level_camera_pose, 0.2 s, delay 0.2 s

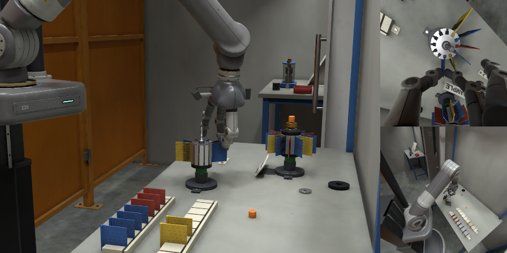R 96 310 1341, -5 99 12, -28 -13 95, 0, tips 0 -12 175, 30 94 176, 0 10 178, -30 95 176. Base. Camera 1296, 0 20 98, 100 0 0
R524578585495599512472487595000t500500500i500500500m500500500r500500500 B500500500

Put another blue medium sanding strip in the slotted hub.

R524578585496599512475487596008t500494500i500507497m500505500r500508496
